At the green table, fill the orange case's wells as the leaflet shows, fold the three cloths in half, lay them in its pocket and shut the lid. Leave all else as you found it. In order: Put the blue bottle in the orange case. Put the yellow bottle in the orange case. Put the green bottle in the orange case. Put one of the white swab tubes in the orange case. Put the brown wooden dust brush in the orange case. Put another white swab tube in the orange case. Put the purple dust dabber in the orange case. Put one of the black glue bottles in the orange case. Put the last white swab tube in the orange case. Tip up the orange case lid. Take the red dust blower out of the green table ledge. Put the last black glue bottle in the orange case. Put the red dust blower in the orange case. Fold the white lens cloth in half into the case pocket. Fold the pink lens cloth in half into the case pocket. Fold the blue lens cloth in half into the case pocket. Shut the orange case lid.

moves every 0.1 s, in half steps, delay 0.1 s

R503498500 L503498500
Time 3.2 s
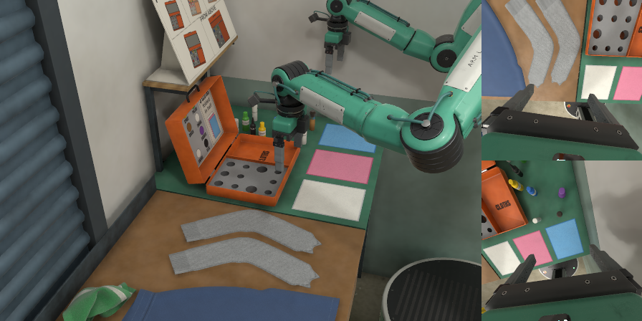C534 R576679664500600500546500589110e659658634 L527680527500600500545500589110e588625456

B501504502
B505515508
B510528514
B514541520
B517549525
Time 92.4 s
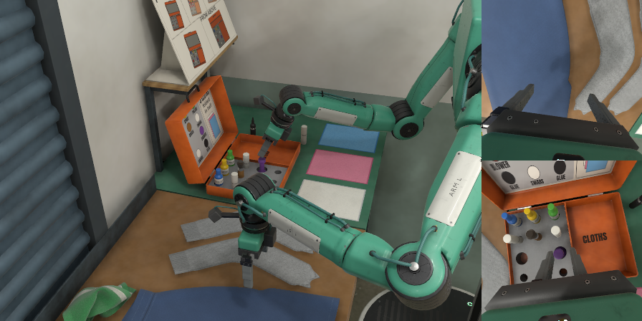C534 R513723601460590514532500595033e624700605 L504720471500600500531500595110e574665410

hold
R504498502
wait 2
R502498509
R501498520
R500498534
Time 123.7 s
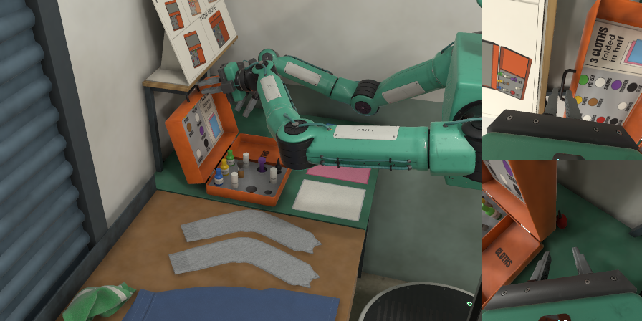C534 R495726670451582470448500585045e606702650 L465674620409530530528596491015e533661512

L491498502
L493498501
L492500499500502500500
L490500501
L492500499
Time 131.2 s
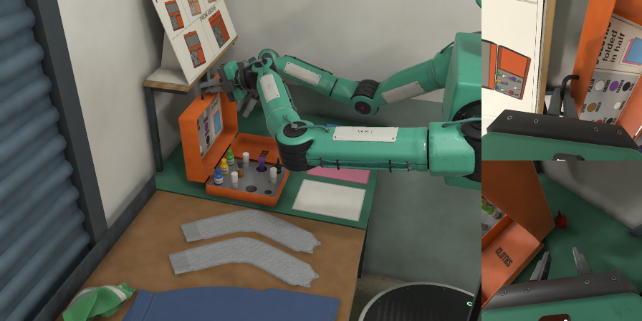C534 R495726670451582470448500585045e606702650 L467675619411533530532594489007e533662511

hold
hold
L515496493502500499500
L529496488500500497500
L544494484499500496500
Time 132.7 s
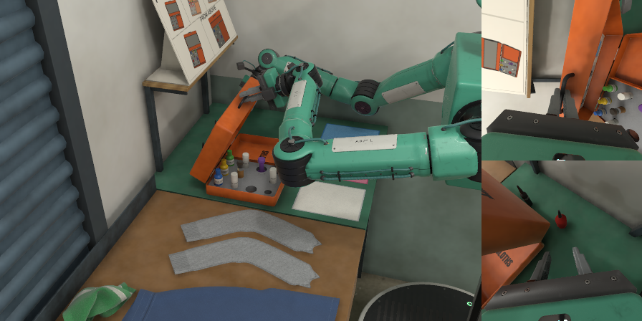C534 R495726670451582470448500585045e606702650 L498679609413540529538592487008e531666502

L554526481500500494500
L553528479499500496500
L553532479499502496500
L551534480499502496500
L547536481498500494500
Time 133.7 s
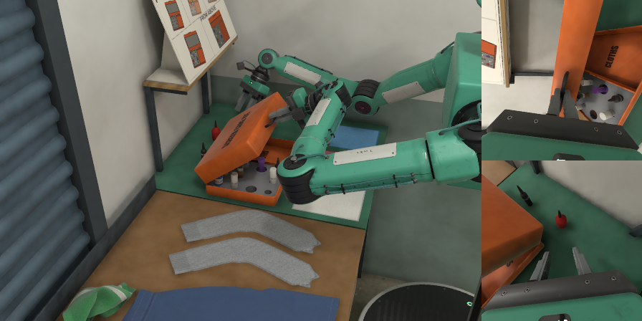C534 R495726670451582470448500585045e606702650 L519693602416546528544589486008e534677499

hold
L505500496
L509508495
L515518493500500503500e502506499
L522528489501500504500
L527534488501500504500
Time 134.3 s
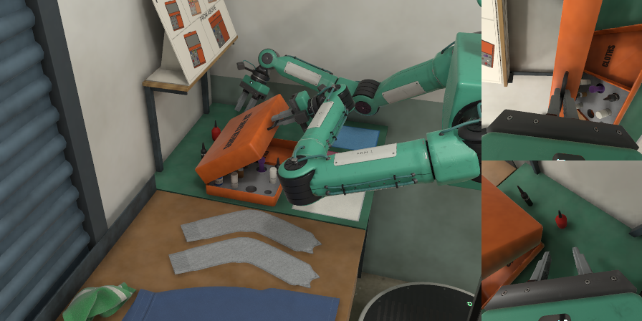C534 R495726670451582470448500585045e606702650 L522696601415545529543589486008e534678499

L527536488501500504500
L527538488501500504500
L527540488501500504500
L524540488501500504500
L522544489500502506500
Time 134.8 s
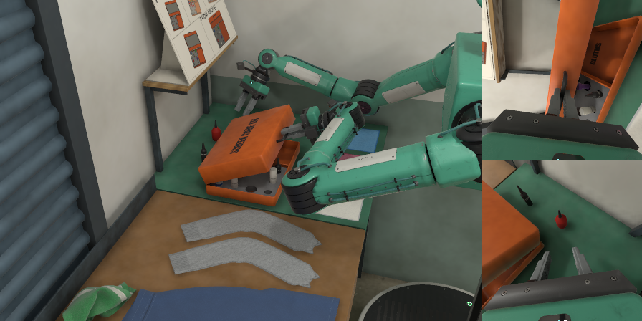C534 R495726670451582470448500585045e606702650 L529707599414541529539591488008e536685499

L519544489500500506500e509520498
L518544490500500506500e510518499
L516544491e510520499
L516544491500500503500e513522500
L514542491501500504500e513522500
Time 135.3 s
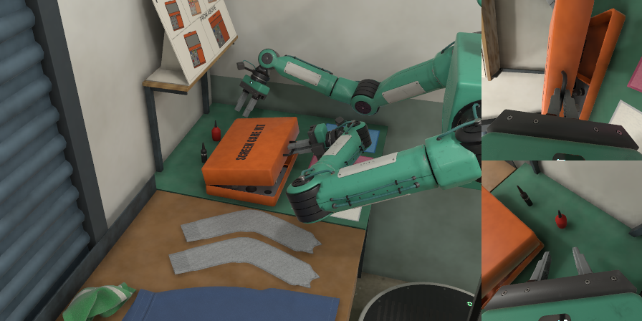C534 R495726670451582470448500585045e606702650 L534721597412536530535593489008e540692498

L510534494500500506500e510516499
L508524494e507512502
L506510495
hold
hold
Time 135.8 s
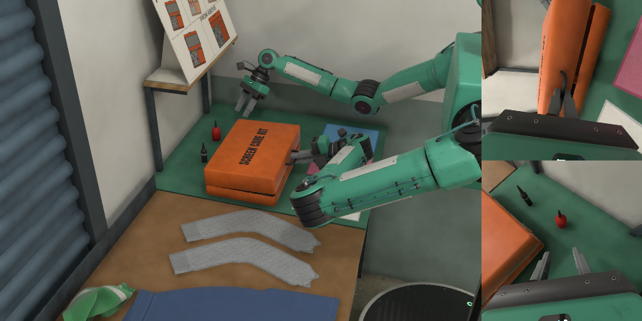C534 R495726670451582470448500585045e606702650 L535727596411534530532594489008e542695498

hold
R496496495502506499500
R488498492502512496503
R478498490502520493500
R473498489504524492500
R471498488504526492500
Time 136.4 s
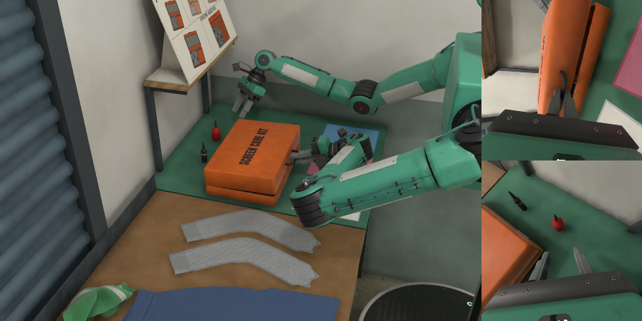C534 R492726669451584476458501591048e604701648 L535727596411534530532594489008e542695498

R473500486504528492500
R473500486504528492500
R473500486504526492500
R473502483504524492500
R476504481504524492500
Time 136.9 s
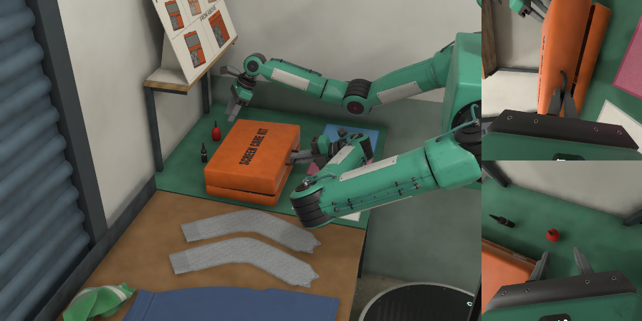C534 R483727666454588491482501598048e597698643 L535727596411534530532594489008e542695498

R479510476504522492500
R481512474501520492500
R481512474501518492500
R481514477501518492500
R482518481500512494500
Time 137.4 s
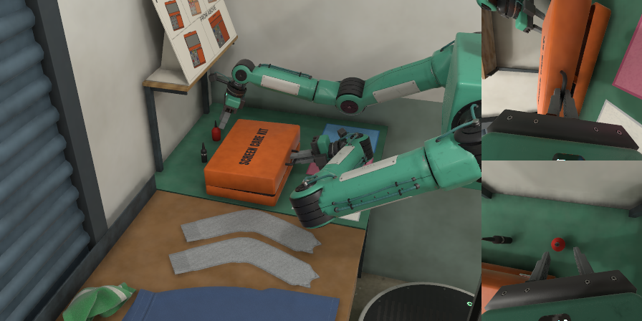C534 R477731660461592501502500600048e589693636 L535727596411534530532594489008e542695498

R484524487500506494500
R488526495500504497500
R490522498
R493516498500502497500
R497508497
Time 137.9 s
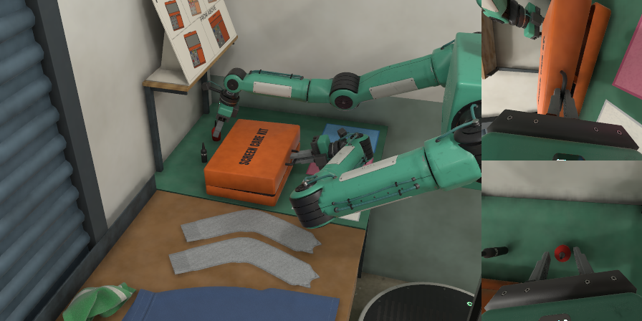C534 R472738659465593503508500600048e583687632 L535727596411534530532594489008e542695498

R500502497
hold
hold
R503494495501500502496
hold
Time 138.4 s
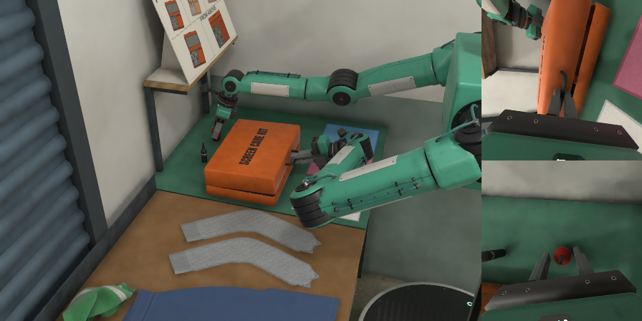C534 R472739658465594503508500600047e581684631 L535727596411534530533594489008e542695498

R505496496500500500496
R506496498500500500496
hold
R503498497500500500496
hold
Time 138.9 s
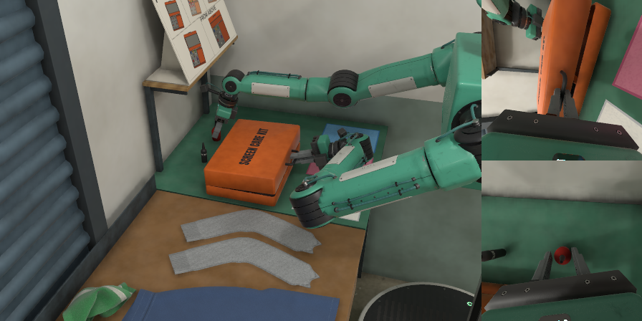C534 R472739659465594503508500600036e581684631 L535727596411534530532594489008e542695498

R505496496500500500496
hold
R505494496500500500496
hold
hold
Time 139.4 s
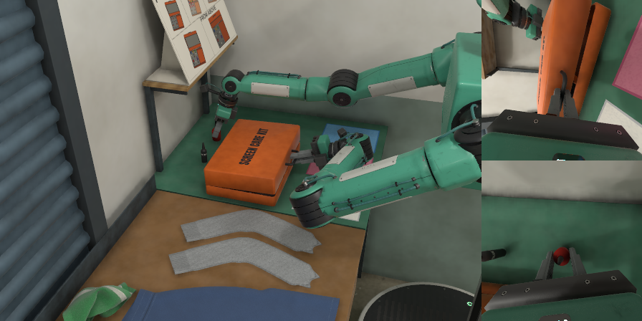C534 R472739659465594503508500600031e581684631 L535727596411534530533594489008e542695498

R505496496501500502496
hold
R504498499500500500506
R503496497
hold
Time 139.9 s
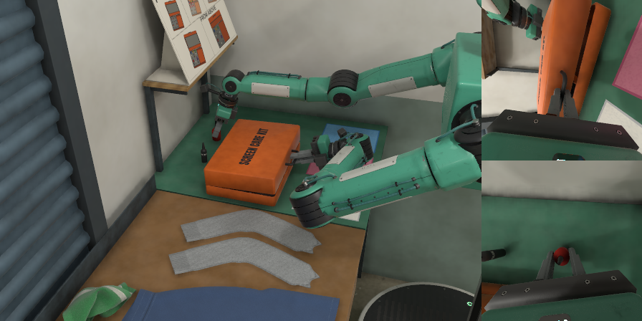C534 R472739659465594503508500600029e581684631 L535727596411534530533594489008e542695498

R505496496500500500506
hold
R506490498
R506478500
R513472510
R521472522
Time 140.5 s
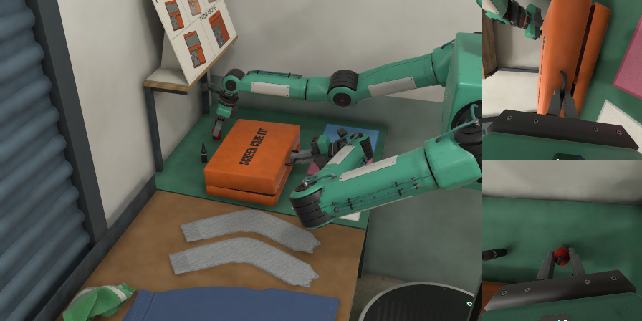C534 R472738659465594503508500600029e581684631 L535727596411534530533594489008e542695498

R530480532
R533486540
R536490543
R536494540
R541496533500502500500
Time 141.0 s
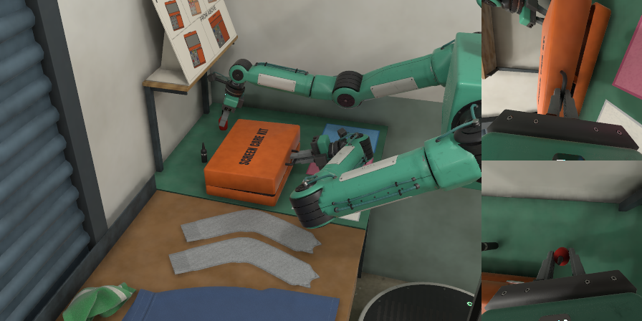C534 R479733669465594503508500600029e587689638 L535727596411534530533594489008e542695498

R546496521500508500500
R554498512500512500500
R558500506500514500500
R554502502500514500500
R546506498502512499500
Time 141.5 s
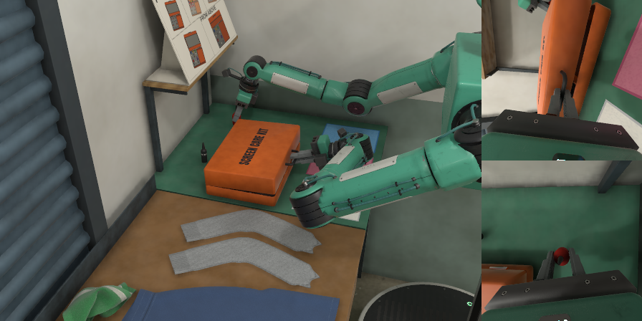C534 R493734675465594506517500598029e601702644 L535727596411534530532594489008e542695498

R534510497
R520512496500502500500
R509508495
R505504496
hold
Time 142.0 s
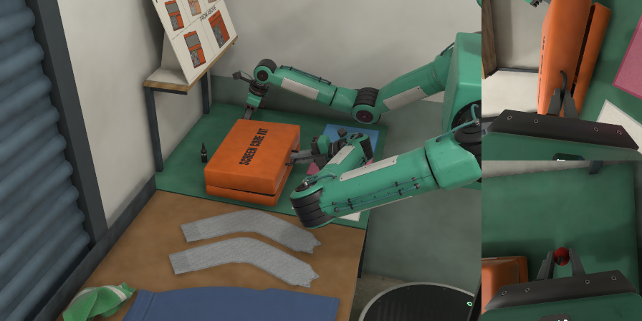C534 R499737675466594508522500598029e605707644 L535727596411534530532594489008e542695498

hold
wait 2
R502500499
R502502499
R502504496
R502504496
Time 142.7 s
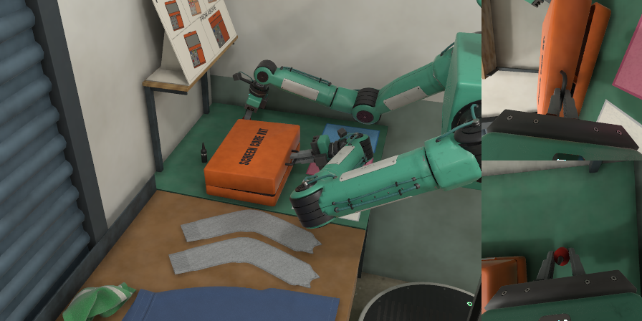C534 R500738676466594508522500598029e606707644 L535727596411534530532594489008e542695498

hold
R502500499
R500500497
R502502496
hold
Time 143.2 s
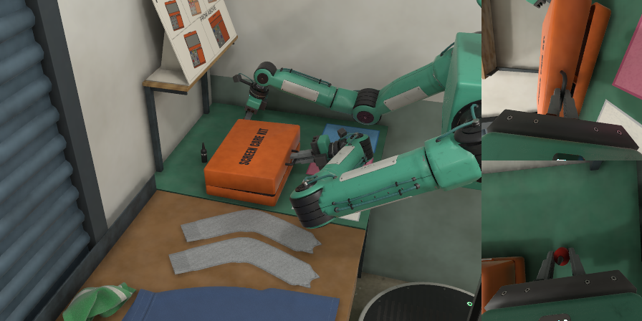C534 R499739675466594507522500598029e606707644 L535727596411534530532594489008e542695498

R502500499
R502502499
R503496497 L500498497500500500500
hold
R500496497
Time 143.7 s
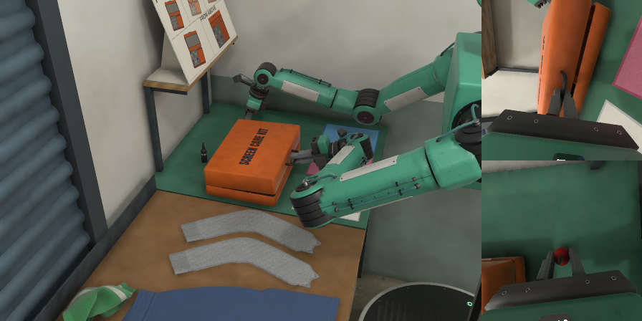C534 R500740675466594507522500598029e606708644 L535727596411534530533594490008e542695498

hold
hold
hold
R502496499500500500515
hold
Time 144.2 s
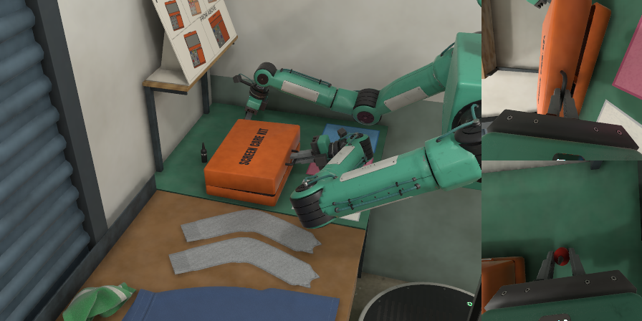C534 R500740675466594508522500598032e606708644 L535727596411534530533594490008e542695498

hold
hold
R500494497
R500484497
R500468497
R502452499
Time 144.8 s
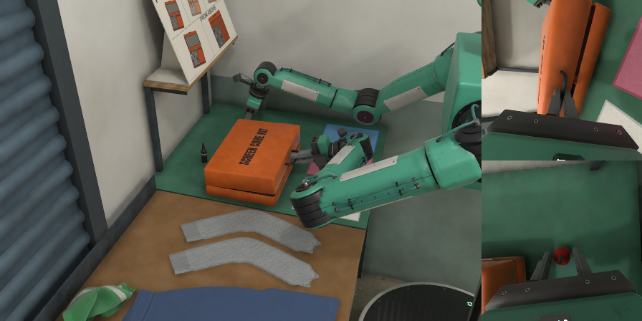C534 R499738675466594507522500598044e605707644 L535727596411534530533594490008e542695498

R500442497
R500444497
R499450496
R499464496
R499476496
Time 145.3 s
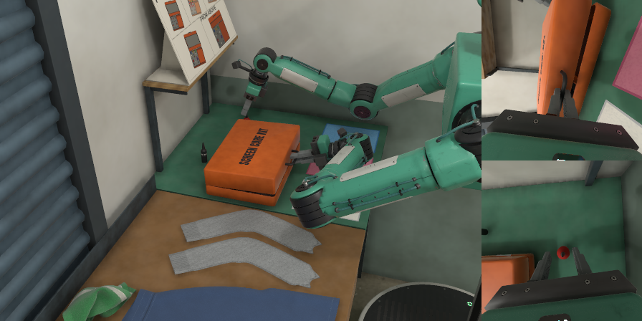C534 R499725675466594508522500598044e603703645 L535727596411534530533594490008e542695498

R500486497
hold
hold
R499496496
R490492485
R477490472501502502496
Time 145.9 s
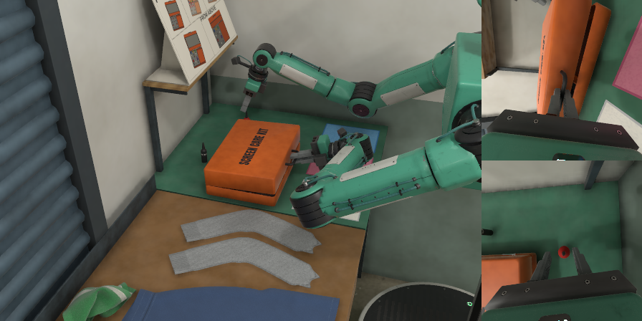C534 R499722675466594507522500598044e602702646 L535727596411534530533594490008e542695498

R462486458501504502500
R453482448500504503496
R450480443501504504500
R451486439
R456490435501504502500
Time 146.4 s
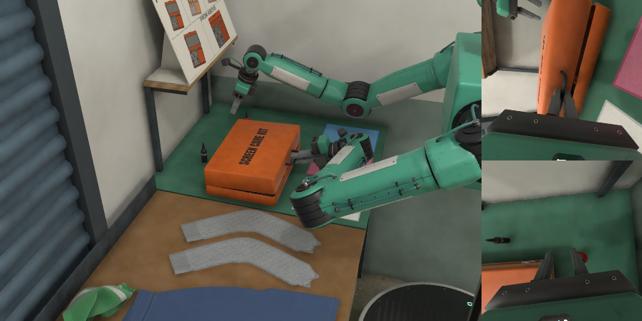C534 R488719664464593509525500597036e594698639 L535727596411534530533594490008e542695498

R462498433
R465502433500504500500
R465506430500504500497
R466506429500504500500
R466504429500504500500
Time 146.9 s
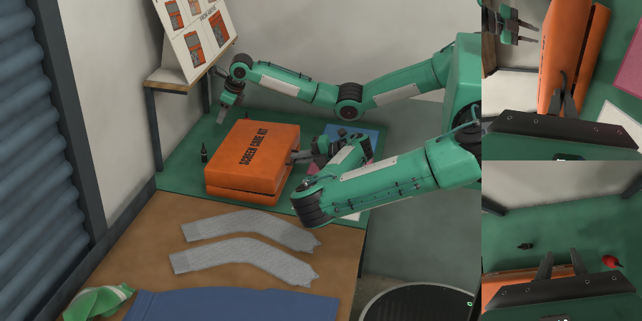C534 R476719644465593511528500596033e584694626 L535727596411534530533594490008e542695498

R466504429499504498500
R468506430
R471506438500502500500
R479512450502504499500
R484512466
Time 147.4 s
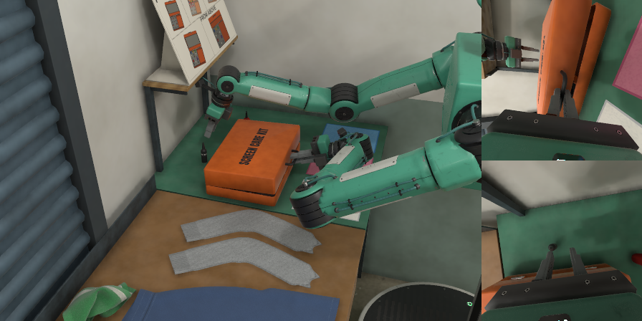C534 R468721627466593511531500595033e579689617 L535727596411534530533594490008e542695498

R492514481
R498508491
hold
hold
hold
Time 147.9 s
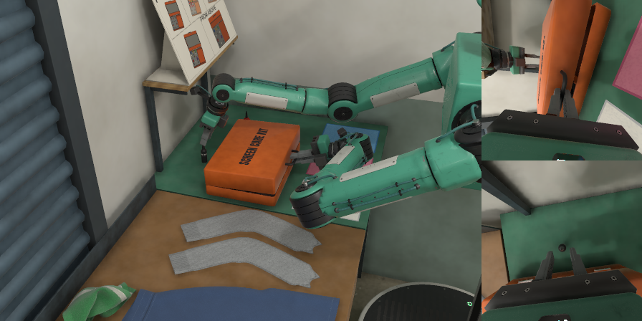C534 R466724622466593512532500595033e577687613 L535727596411534530533594490008e542695498

hold
hold
R503498500
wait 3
R502504499
R500512500
R497522500
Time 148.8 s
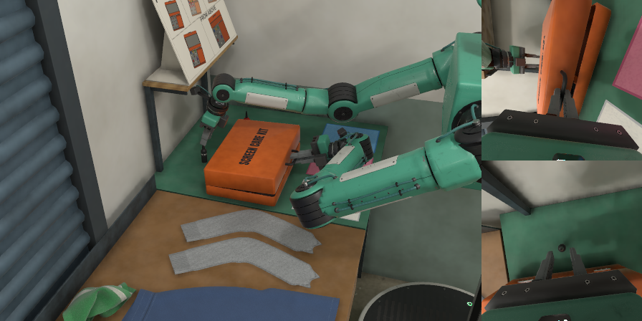C534 R466725623466593512532500595033e577687613 L535727596411534530533594490008e542695498

R496528501
R496530501498500501500
R496528501
R497524500501498502500
R497522500501498502500
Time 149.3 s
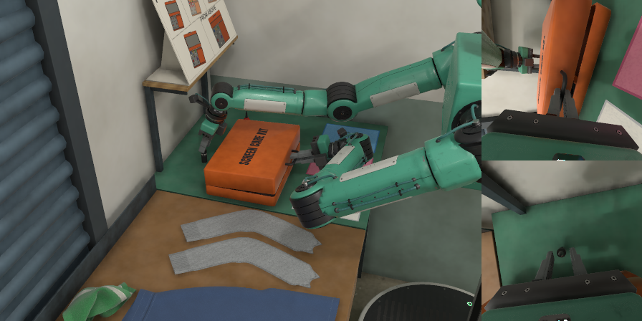C534 R464733623466593511532500595033e576685612 L535727596411534530533594490008e542695498

R500518500
R500510500
hold
hold
hold
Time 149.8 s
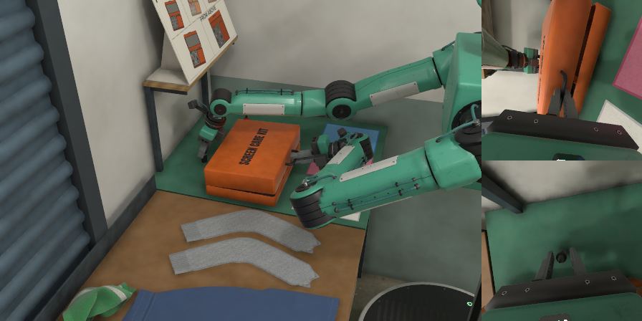C534 R462738624466593511531500595033e575684611 L535727596411534530533594490008e542695498

R504498499500500500495
hold
R504496499500500500495
hold
R503496497500500500495
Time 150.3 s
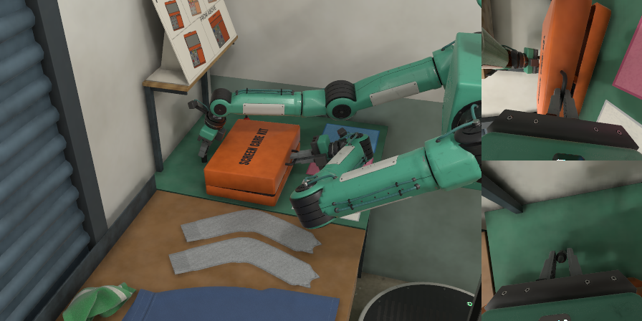C534 R463738624466593511531500595023e575684611 L535727596411534530533594490008e542695498

hold
R504498499500500500495
R504498499
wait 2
R506482498
R509464498
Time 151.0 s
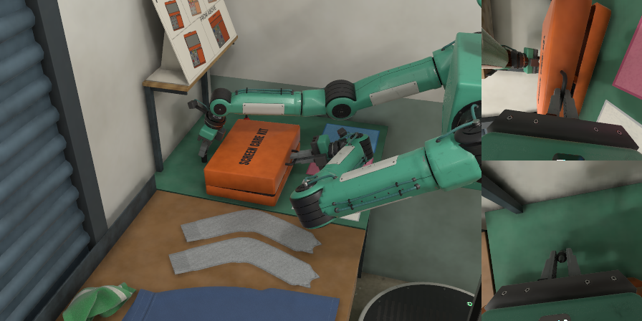C534 R462738624466593511531500595019e575683611 L535727596411534530533594490008e542695498

R515448508
R523442518
R530444530
R535452541
R536464549
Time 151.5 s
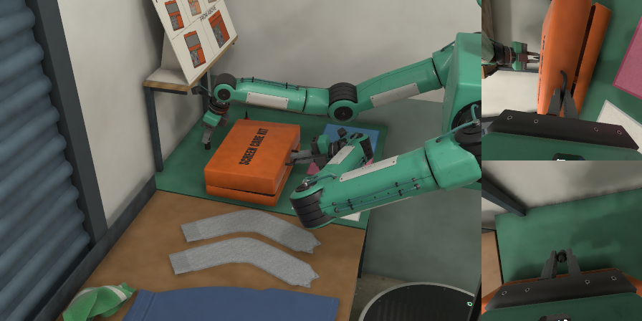C534 R468724629466593511531500595019e579690618 L535727596411534530533594490008e542695498

R535468554
R536472558
R536476558
R536476558
R538476557
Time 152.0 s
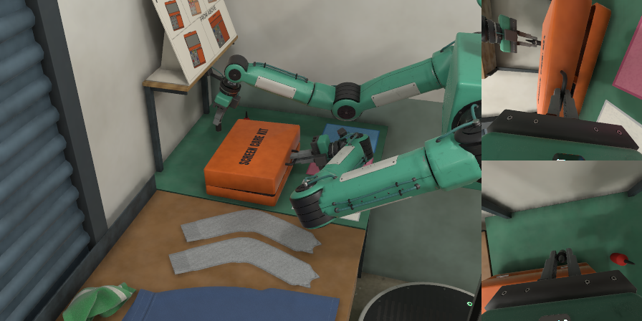C534 R476717643466593511531501595019e584693626 L535727596411534530533594490008e542695498

R539478556
R542482551
R550488541
R560494531e541528533
R568500521
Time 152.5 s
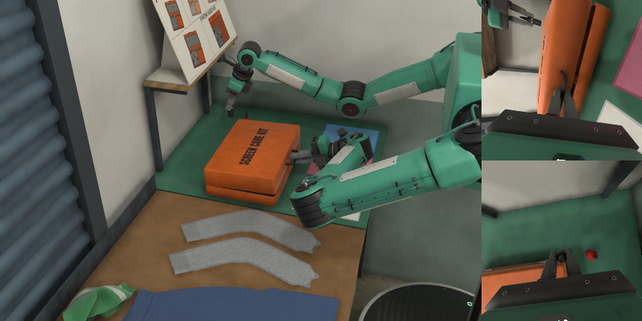C534 R489712659466593511531500595019e594699638 L535727596411534530533594490008e542695498

R569506517
R570512515500500500500
R567518514
R557520512
R549522508
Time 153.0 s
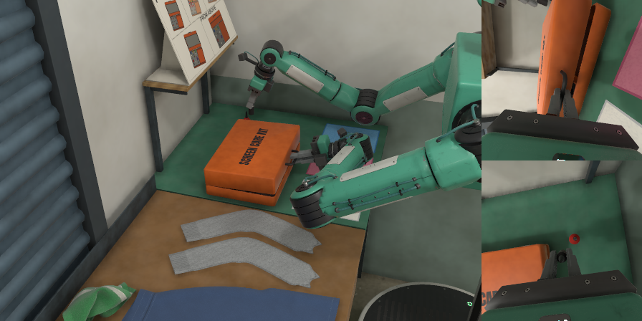C534 R507716665465593511531500595019e608710643 L535727596411534530533594490008e542695498

R536518506
R527512504
R513504500
R504500499
hold
